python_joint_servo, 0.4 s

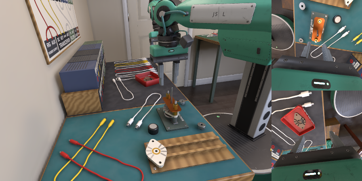R joints 113 56 -108 122 -76 69 -10, 494 -197 138, 7 26 -96, -96 29 1, 80. L joints 96 23 -90 81 95 -93 131, 658 85 137, 0 1 -100, 96 -29 -1, 36. Torso joints 488. Base. Camera 956 490 359, -35 -82 -46, -90 43 -7
right.servo_j([1.972, 0.977, -1.887, 2.130, -1.319, 1.206, -0.181])
right.gripper.move(0.080)
left.servo_j([1.682, 0.402, -1.578, 1.418, 1.663, -1.630, 2.294])
left.gripper.move(0.036)
torso.move(0.488)
base.move(0.000, 0.000, 0.000)

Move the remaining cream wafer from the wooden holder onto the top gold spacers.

right.servo_j([1.972, 0.977, -1.887, 2.130, -1.318, 1.206, -0.182])
left.servo_j([1.714, 0.413, -1.582, 1.190, 1.667, -1.668, 2.056])
left.gripper.move(0.044)
